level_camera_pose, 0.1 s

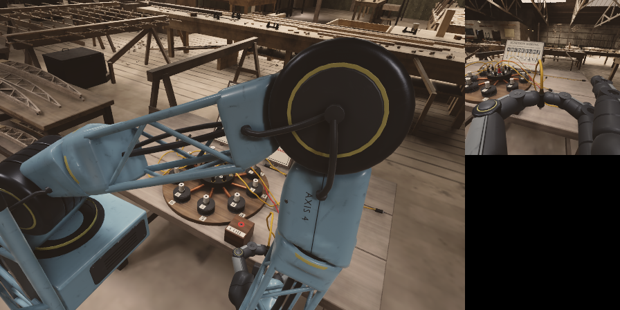R 126 572 430, 33 7 94, 95 -2 -33, 5, tips 0 -17 156, 30 99 175, 0 11 159, -30 95 176. Base. Camera 1621, 3 56 83, 100 -6 0
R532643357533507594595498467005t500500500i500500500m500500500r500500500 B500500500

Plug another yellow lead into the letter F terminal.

R528649370532504595595499468000t500515491i500501499m500476484
